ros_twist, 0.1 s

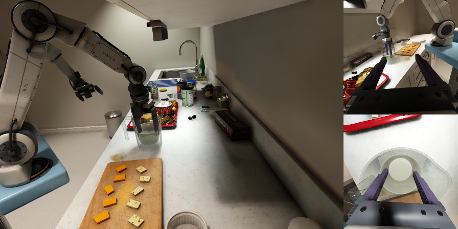R 683 -248 984, 13 6 -99, 43 -90 0, 70. L 608 78 1101, -14 -99 -7, -98 14 -12, 80. Camera 296 -838 1336, 61 69 -38, 72 -69 -8

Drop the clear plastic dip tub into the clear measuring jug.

right_twist: {linear: {x: 0.000, y: 0.000, z: 0.000}, angular: {x: 0.00, y: 0.00, z: 0.00}}
right_gripper: {position: 0.063}
left_twist: {linear: {x: 0.000, y: 0.000, z: 0.000}, angular: {x: 0.00, y: 0.00, z: 0.00}}
left_gripper: {position: 0.080}
